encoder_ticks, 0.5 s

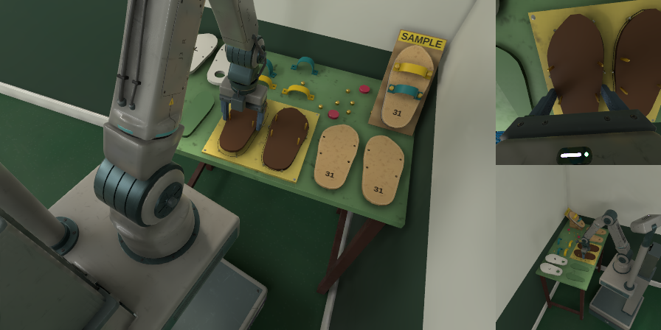R joints -2 24 5 132 -3 25 -4, 426 39 38, -1 1 -100, 22 -98 -1, 86. Torso joints 479. Base. Camera -94 -294 700, 50 29 -82, 55 -84 3
2030,2317,2101,3544,2010,2335,2006,86,479,0,0,2048

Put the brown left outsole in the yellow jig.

2023,2324,2098,3544,2007,2328,2012,86,479,0,0,2048
